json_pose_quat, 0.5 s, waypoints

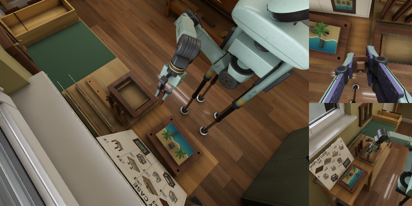R 603 -134 237, 37 4 -93, 14 -99 1, 19. Base. Camera 878 69 894, -30 -27 -91, -76 64 7
{"arm": {"position": [0.603, -0.134, 0.237], "rotation": [0.008, -0.979, -0.070, -0.190], "gripper": 0.019}, "base": [0.000, 0.000, 0.000]}

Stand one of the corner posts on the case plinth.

{"arm": {"position": [0.577, 0.006, 0.201], "rotation": [0.068, -0.915, -0.356, -0.177], "gripper": 0.000}}
